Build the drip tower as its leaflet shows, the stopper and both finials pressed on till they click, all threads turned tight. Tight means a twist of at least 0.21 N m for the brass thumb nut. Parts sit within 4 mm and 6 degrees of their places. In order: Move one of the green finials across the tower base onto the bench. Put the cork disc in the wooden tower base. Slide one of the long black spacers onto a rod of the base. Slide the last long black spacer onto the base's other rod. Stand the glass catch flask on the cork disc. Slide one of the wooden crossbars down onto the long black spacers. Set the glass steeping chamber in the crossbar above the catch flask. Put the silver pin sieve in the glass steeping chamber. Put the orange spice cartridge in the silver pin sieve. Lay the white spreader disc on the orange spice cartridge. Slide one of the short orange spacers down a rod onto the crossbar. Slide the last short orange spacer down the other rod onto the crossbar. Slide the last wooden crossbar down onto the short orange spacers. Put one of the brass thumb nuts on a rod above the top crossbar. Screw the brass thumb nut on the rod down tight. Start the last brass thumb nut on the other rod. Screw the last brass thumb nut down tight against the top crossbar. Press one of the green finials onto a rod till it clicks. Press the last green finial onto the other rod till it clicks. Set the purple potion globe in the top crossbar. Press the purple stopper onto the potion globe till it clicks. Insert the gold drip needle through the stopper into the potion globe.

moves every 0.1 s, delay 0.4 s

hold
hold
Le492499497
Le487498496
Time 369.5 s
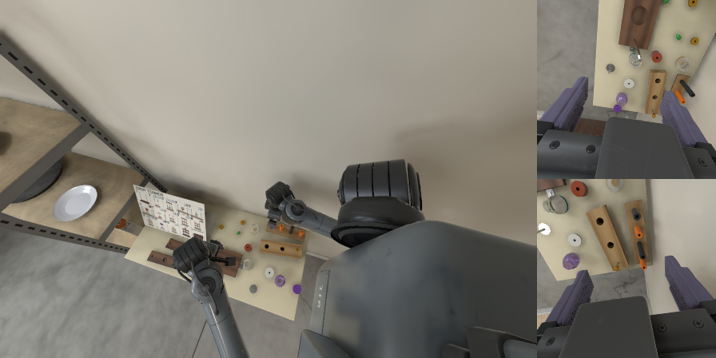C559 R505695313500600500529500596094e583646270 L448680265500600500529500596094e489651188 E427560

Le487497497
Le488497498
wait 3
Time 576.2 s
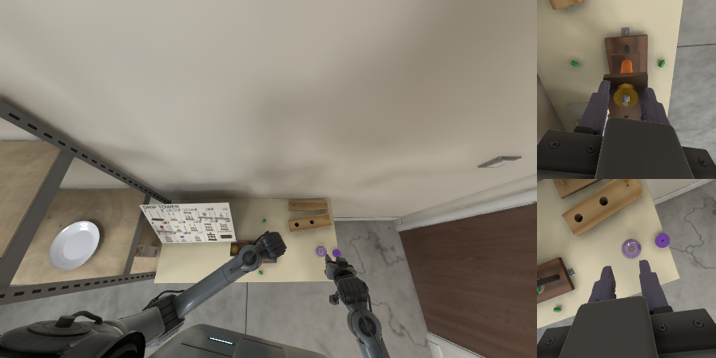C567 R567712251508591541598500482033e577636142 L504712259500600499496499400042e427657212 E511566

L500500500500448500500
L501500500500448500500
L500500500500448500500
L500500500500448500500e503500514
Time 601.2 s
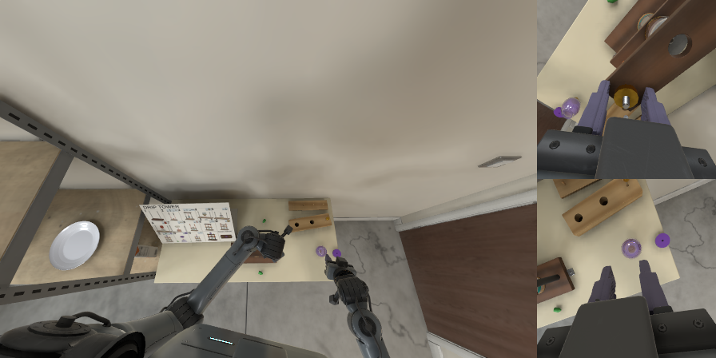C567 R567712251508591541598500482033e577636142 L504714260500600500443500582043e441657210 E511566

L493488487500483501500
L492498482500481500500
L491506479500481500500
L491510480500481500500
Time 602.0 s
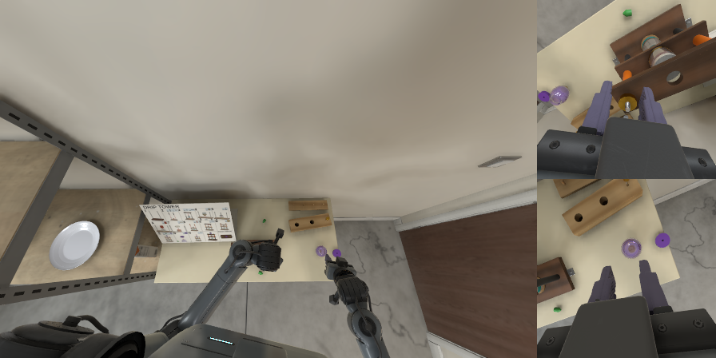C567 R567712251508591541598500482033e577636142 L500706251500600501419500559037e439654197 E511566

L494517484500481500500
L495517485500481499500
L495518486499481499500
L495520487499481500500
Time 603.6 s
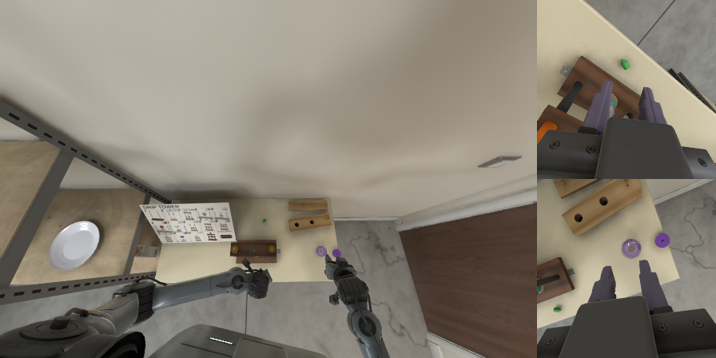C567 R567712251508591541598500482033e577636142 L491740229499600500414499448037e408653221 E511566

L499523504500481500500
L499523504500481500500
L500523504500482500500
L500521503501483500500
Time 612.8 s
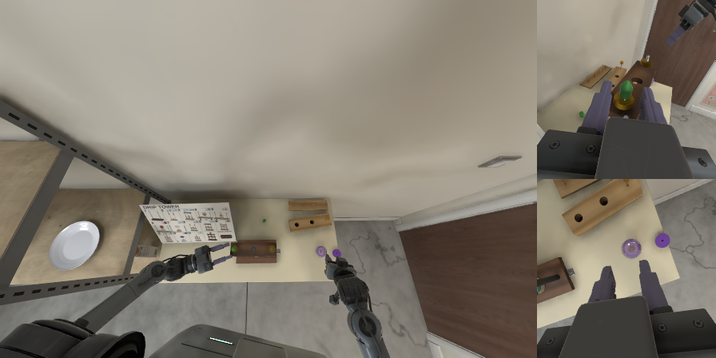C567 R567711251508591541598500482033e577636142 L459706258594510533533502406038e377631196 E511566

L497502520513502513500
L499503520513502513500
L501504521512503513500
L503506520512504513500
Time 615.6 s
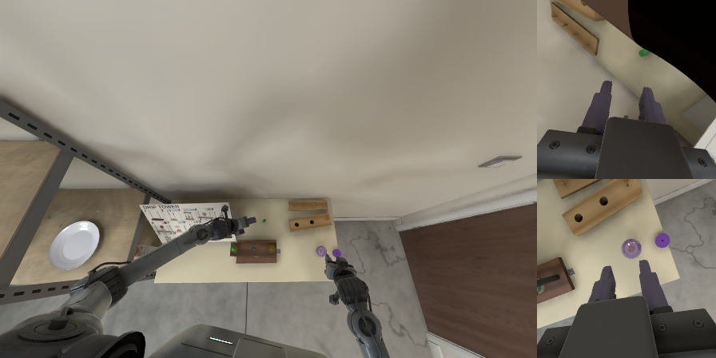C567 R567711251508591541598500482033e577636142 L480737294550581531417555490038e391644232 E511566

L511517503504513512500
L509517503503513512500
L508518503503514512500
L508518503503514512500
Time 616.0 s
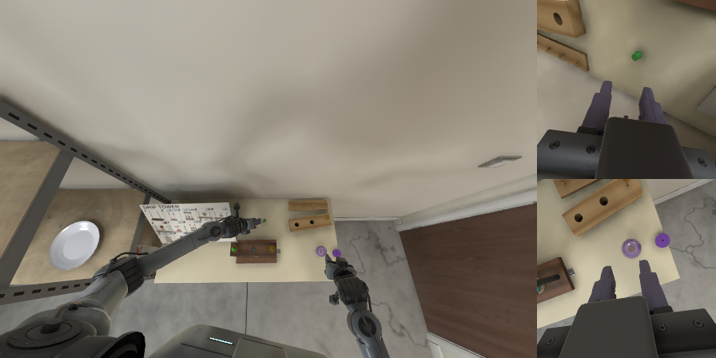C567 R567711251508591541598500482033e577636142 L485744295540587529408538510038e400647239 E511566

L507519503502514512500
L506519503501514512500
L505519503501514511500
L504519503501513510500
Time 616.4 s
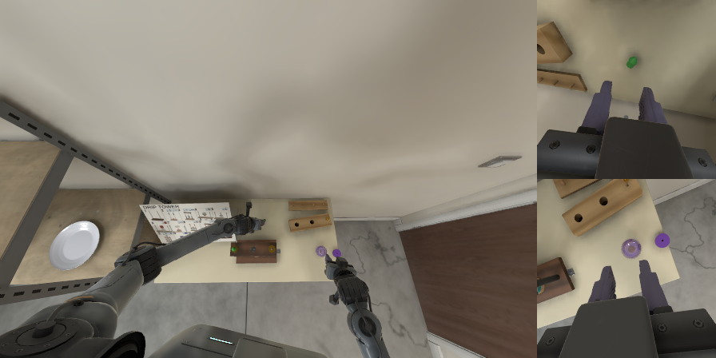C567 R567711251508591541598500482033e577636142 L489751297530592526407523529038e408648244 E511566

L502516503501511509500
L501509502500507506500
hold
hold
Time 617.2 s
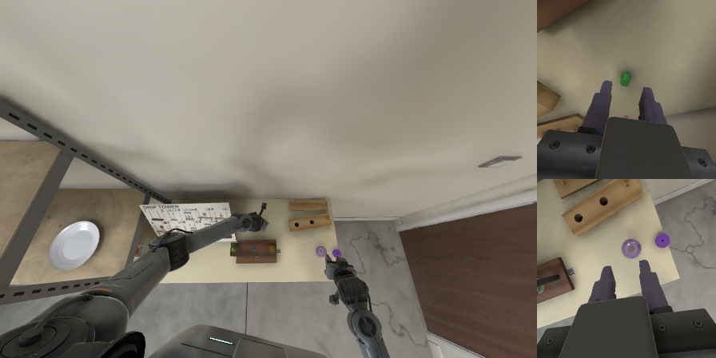C567 R567711251508591541598500482033e577636142 L491763299514597521417500556038e427648254 E511566

L504521505
L503517505
L502510503
L500505501
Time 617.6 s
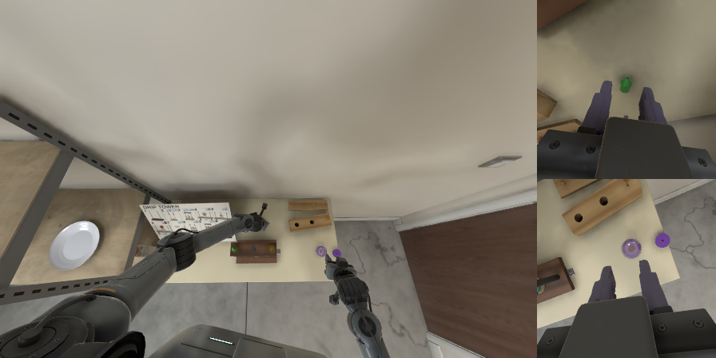C567 R567711251508591541598500481033e577636142 L492768300514597521417500556038e432648255 E511566

hold
hold
L500500500500500500463
hold
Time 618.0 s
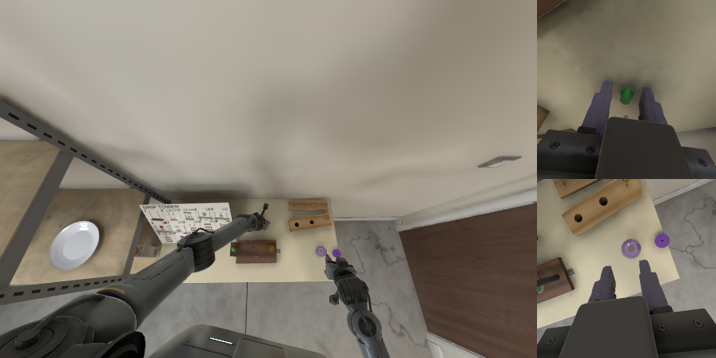C567 R567711251508591541598500482033e577636142 L493775301514597521417500556038e449647255 E511566

hold
hold
hold
hold
hold
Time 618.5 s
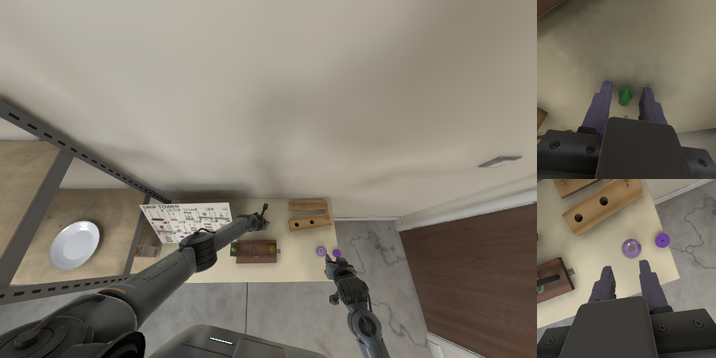C567 R567711251508591541598500482033e577636142 L493775301514597521417500556038e449647255 E511566

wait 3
L501490500500499499500
L501480500500496497500
L498477500499491494500e454506493
L501478499499487491500e462505489
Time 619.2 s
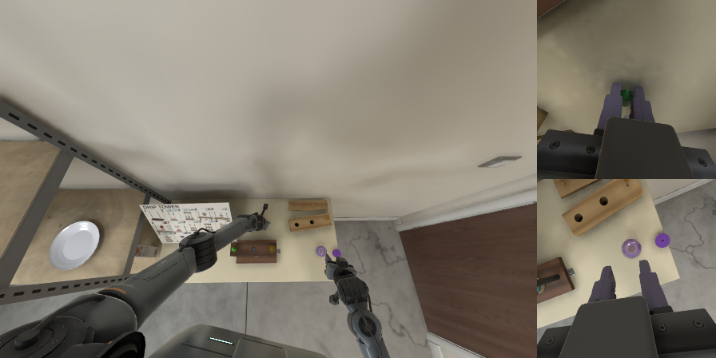C567 R567711251508591541598500482033e577636142 L493775301514597521417500556016e449647255 E511566

L502477499499485489500e467504488
L502477500498484489500e470503487
L501477499497485489500e475503487
L502477498497485489500
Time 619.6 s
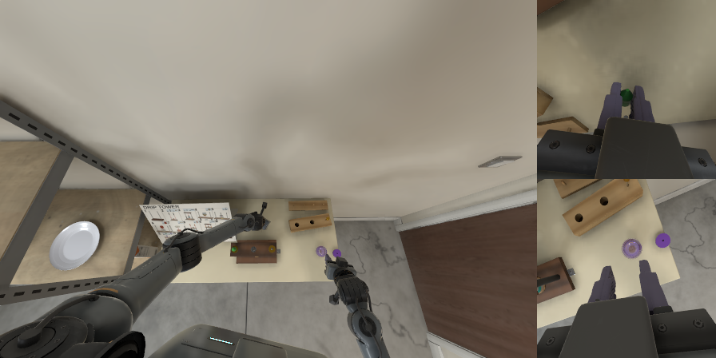C567 R567711251507591541598500482033e577636142 L494768301517596522413504550016e435649254 E511566

L503478498497485489500
L503479497496486490500
L503478497496486490500
L504478496495486489500
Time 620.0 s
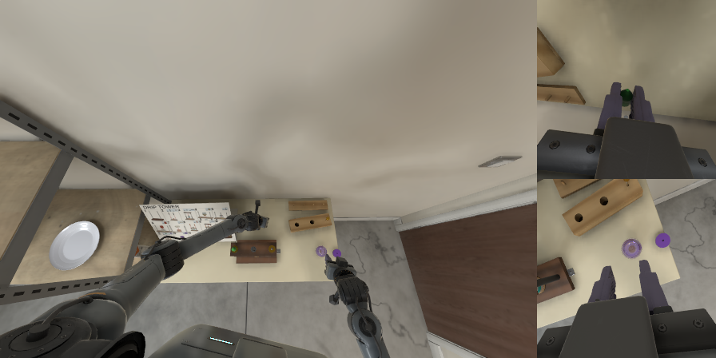C567 R567711251508591541598500482033e577636142 L494758301527593524406520529016e421650248 E511566

L504478495495486489500
L505478495495486489500
L505478494494486489500
L505478493494487489500
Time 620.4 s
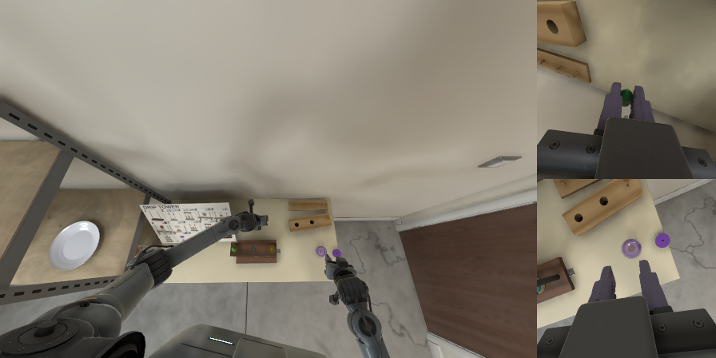C567 R567712251508591541598500482033e577636142 L496747299537589527407538503016e412651240 E511566

L506479493494487489500
L506480492493487488500
L507480491493488488500
L507480491493488489500
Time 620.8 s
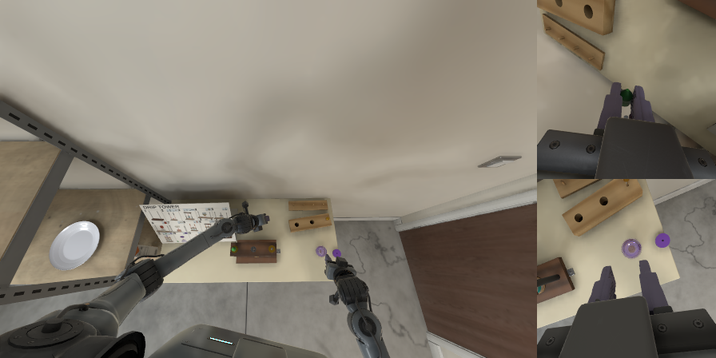C567 R567712251508591541598500482033e577636142 L498737297546584528417552480016e407651232 E511566

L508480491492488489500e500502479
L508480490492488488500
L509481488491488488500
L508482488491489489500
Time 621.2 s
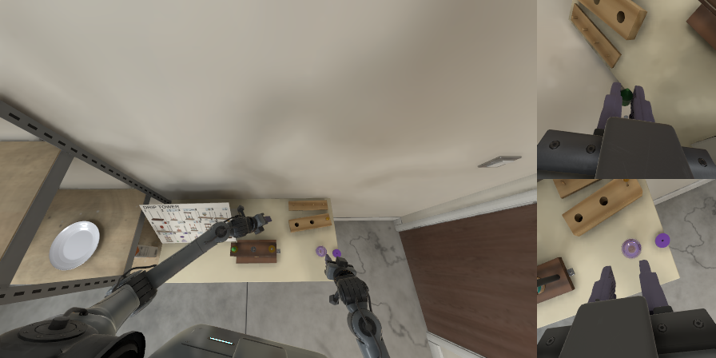C567 R567712251508591541598500482033e577636142 L500729294554579529430561462016e405652226 E511566

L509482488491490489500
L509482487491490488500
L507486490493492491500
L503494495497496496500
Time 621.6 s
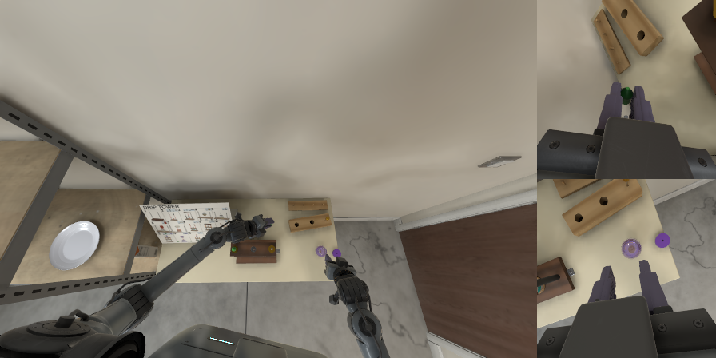C567 R567712251508591541598500482033e577636142 L504719288562572530453565441012e406652215 E511566

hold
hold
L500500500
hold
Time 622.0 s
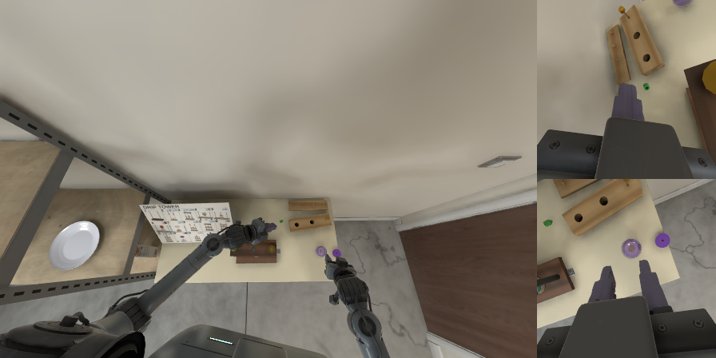C567 R567712251508591541598500482033e577636142 L507712284568566531471563428000e406652209 E511566

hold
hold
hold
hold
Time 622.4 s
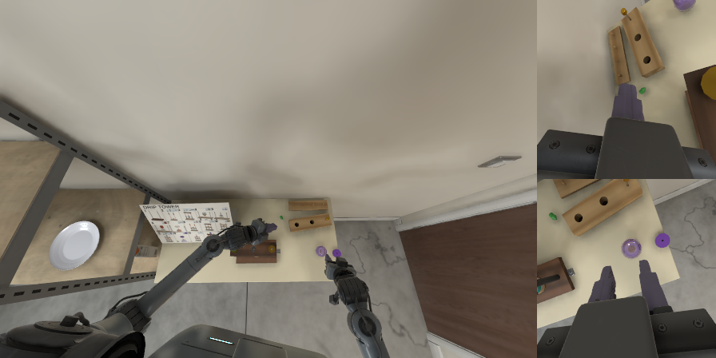C567 R567712251508591541598500482033e577636142 L507712284568566531471564428000e406652209 E511566

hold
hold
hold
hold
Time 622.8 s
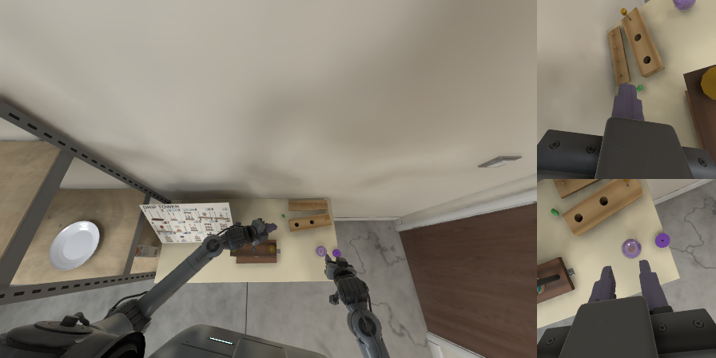C567 R567712251508591541598500482033e577636142 L507712284568566531471564428000e406652209 E511566

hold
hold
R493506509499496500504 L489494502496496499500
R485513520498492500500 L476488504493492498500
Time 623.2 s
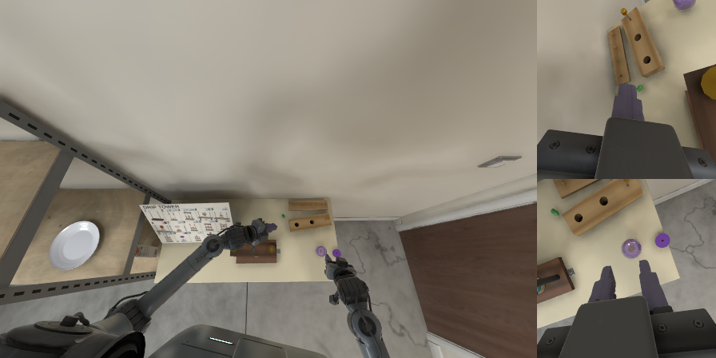C567 R567712251508591541598500482033e577636142 L507712284568566531471564428000e406652209 E511566

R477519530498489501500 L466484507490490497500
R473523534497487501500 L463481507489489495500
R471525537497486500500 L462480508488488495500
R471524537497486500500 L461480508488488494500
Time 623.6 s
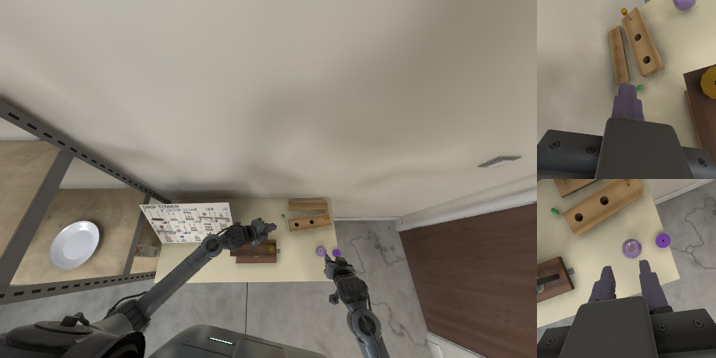C567 R565713253506591541599500486033e577640147 L504710284568567532475561425000e403651208 E511566

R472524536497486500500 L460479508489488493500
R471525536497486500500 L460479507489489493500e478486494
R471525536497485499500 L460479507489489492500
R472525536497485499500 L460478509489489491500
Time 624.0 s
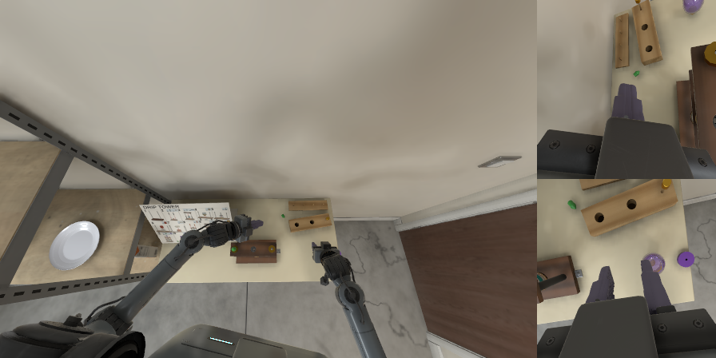C567 R553724269498593537600500505037e573650166 L488702287567567532493548413000e393646205 E511566

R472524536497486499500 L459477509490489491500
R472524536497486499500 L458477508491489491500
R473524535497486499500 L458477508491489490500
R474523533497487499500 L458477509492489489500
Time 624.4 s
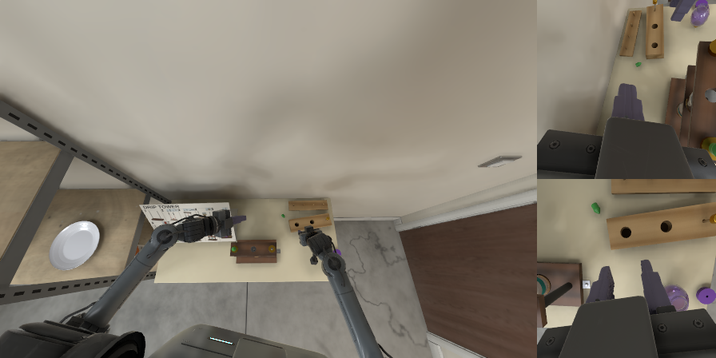C567 R541735285492594532596499527037e568656188 L470693290569565533514533407000e383639203 E511566

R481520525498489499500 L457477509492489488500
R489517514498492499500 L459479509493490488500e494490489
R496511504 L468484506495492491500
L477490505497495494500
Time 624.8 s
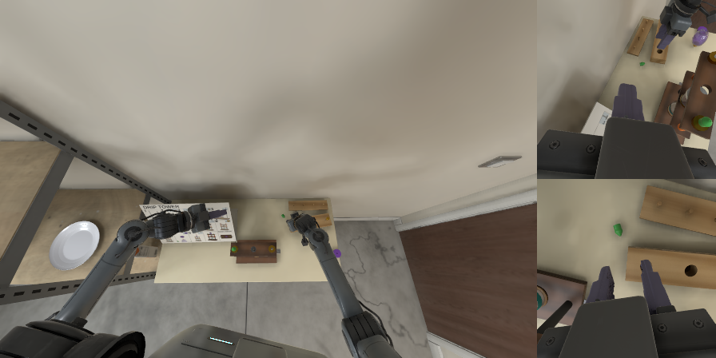C567 R528746300487596525588500547037e561655212 L451682294572559536534516407000e375630199 E511566

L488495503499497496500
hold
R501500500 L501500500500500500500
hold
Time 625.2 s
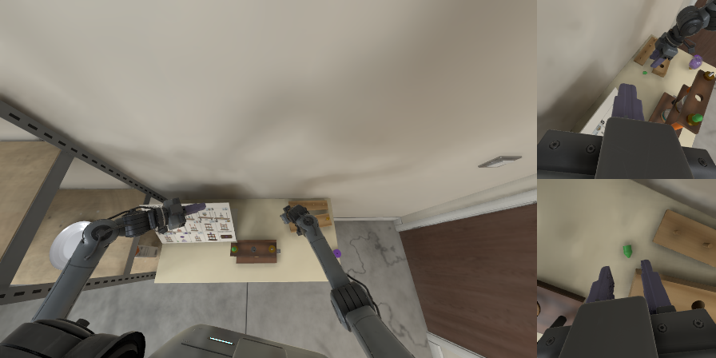C567 R524752306486597521583500555037e557652222 L435674297575551542548501412000e373627195 E511566

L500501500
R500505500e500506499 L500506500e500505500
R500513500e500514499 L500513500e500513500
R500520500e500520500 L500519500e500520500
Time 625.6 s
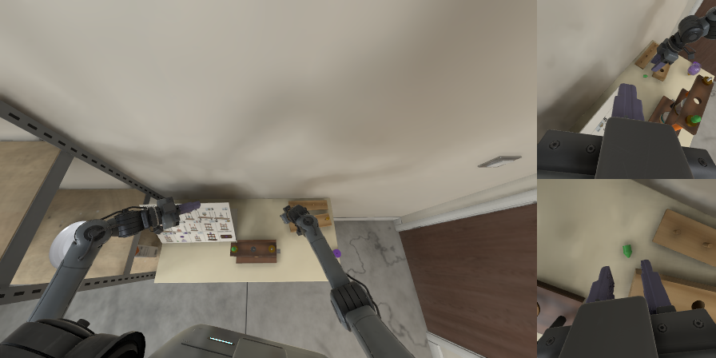C567 R524752306486597521583500555037e558652221 L433673298576550542549500413000e373627195 E511566

R500522500e500521500 L500521500e500522500
R500520500e501521499 L500520500e500521500
R500513500e501515498 L500514500e500515499
hold
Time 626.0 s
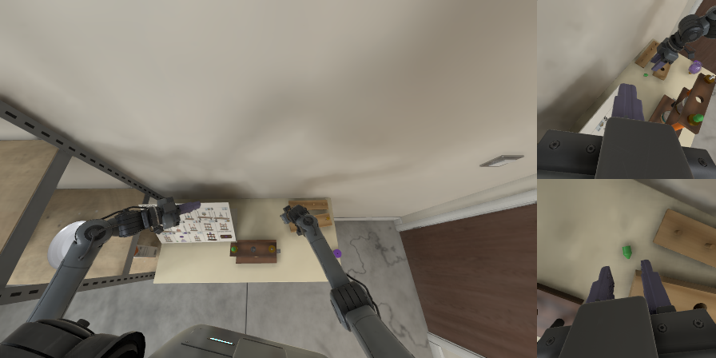C567 R524753306486597521583500555037e557654221 L433675298575550542549500413000e373628195 E511566

hold
hold
R500501500
hold
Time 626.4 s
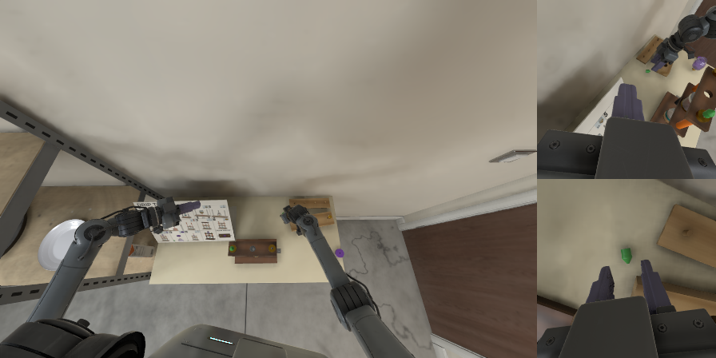C566 R525745303486597521583500555037e559646218 L434666295575550542549500413000e374620192 E511566

R500503501
R499510502
R497518504500499501500
R496521506
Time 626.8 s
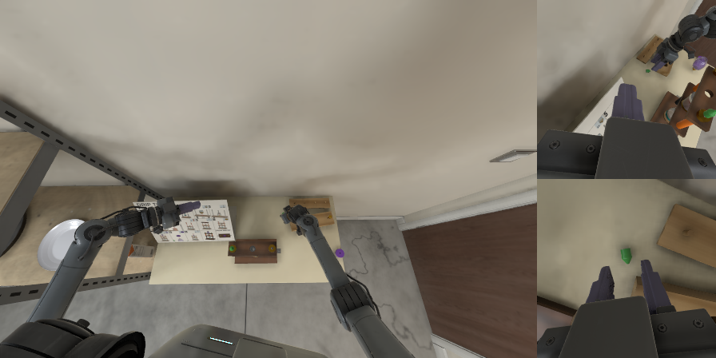C566 R525744303486597521583500555037e559645219 L434666295575550542549500413000e374619192 E511566

R497520506
R497516504
R498510502
hold
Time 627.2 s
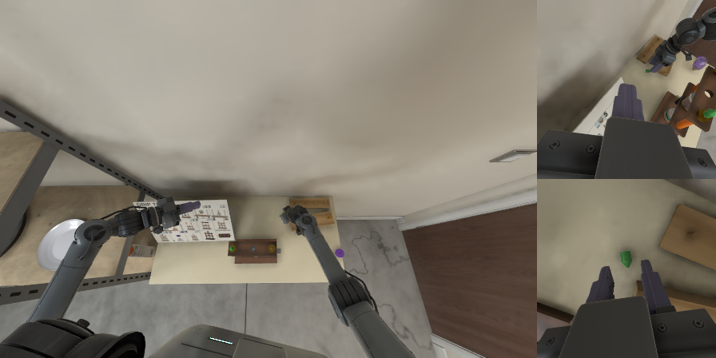C566 R524749304485597521583500556037e556643223 L434666295575550542549500413000e374619192 E511566

R501501499
hold
R500500500500500499463
hold
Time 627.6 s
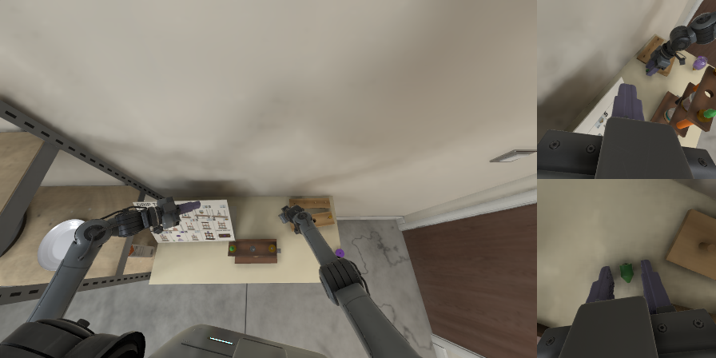C566 R523756306485597521583501556037e550637235 L434666295575550543549500413000e374619192 E511566

R499500500
hold
hold
hold
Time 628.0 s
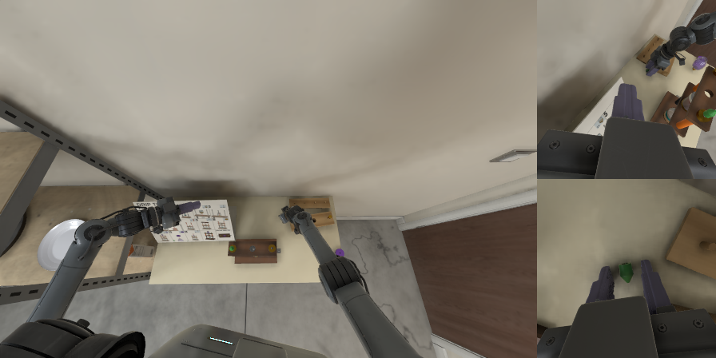C566 R523756306486597521583500556037e550637235 L434666295575550542549500413000e374619192 E511566

hold
hold
hold
hold
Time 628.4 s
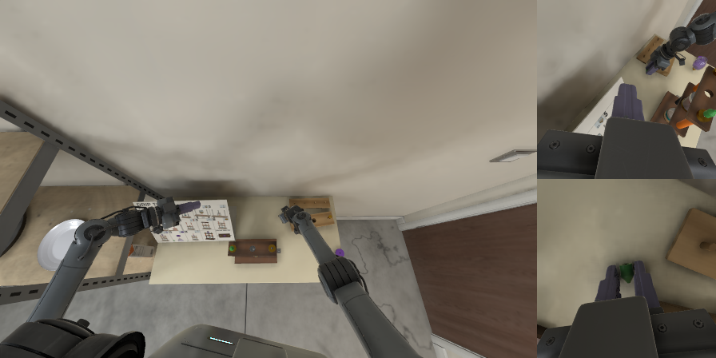C566 R523756306486597521583500556017e550637235 L434666295575550542549500413000e374619192 E511566

R500491501501498500500
R500482501502496500500
R501480498504491500500
R499481498506486499500
R498482497507483499500
R498483496508483499500
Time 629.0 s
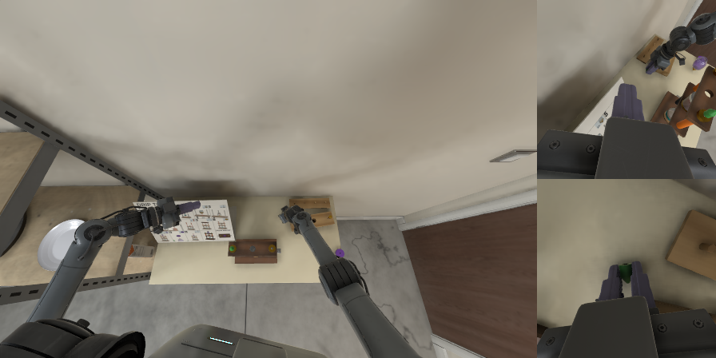C566 R523753306486596522582499558015e554641229 L434666295575550542549500413000e374619192 E511566

R498483495508483498500
R497483494508483498500
R497483494508484498500
R497484493508484497500
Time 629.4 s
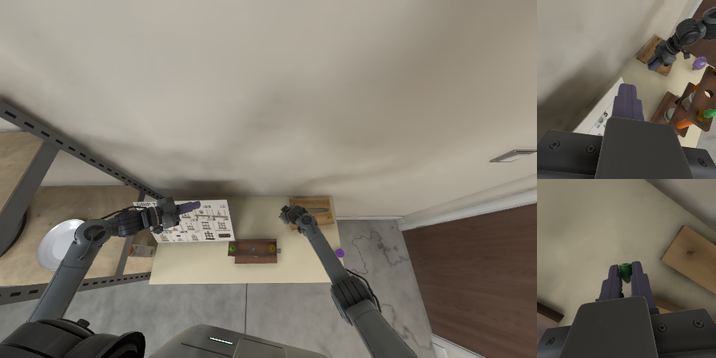C566 R522745305482594527568492573015e563645219 L434666295575550542549500413000e374619192 E511566

R497484493509484497500
R497484493509484497500
R497485492509484497500
R497485492509484496500
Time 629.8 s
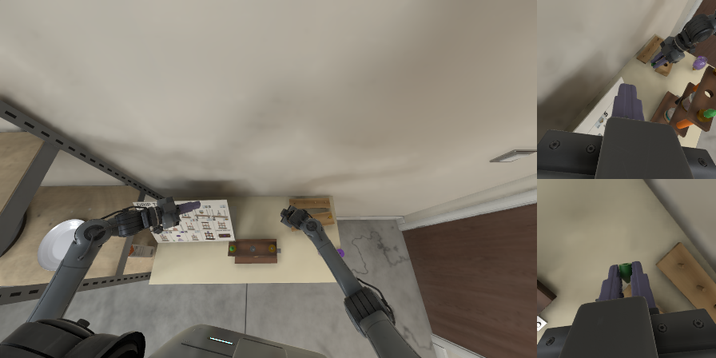C566 R521737302477591534547480586015e572645213 L434666295575550542549500413000e374619192 E511566

R497484492509485496500
R496484492509485496500
R496485491510485495500
R497485491510485495500
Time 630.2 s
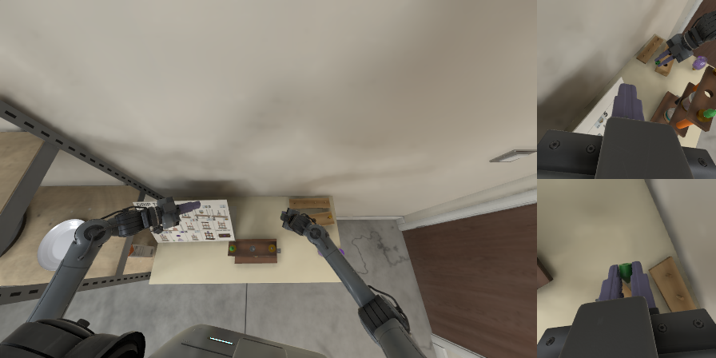C566 R520731299473588539527468591015e579645209 L434666295575550542549500413000e374619192 E511566

R497485490510486495500
R497485491510486495500
R496485490510486494500
R496485491511486494500
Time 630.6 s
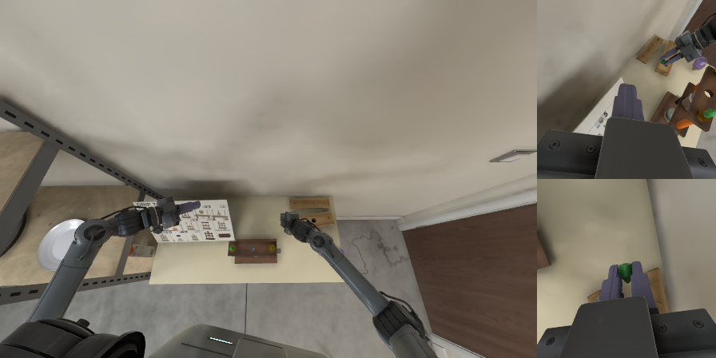C566 R519724296470584545503454588015e587642206 L434666295575550542549500413000e374619192 E511566

R496485491511486494500
R497485490511486494500
R497486490511487494500
R496486490511487493500
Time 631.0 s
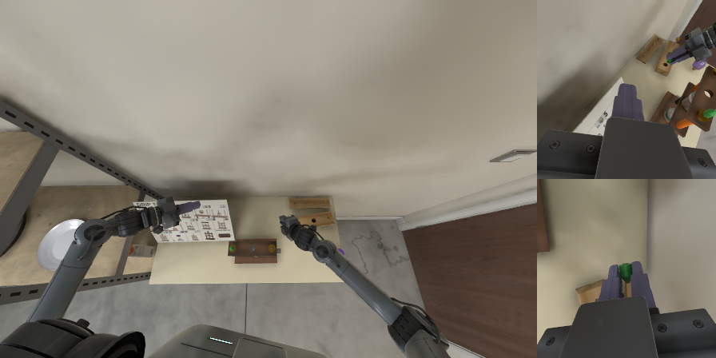C566 R517716291466579551477440577015e596639203 L434666295575550542549500413000e374619192 E511566

R496486490511488493500
R496485490511488493500
R496485489511488493500
R496486489512488492500
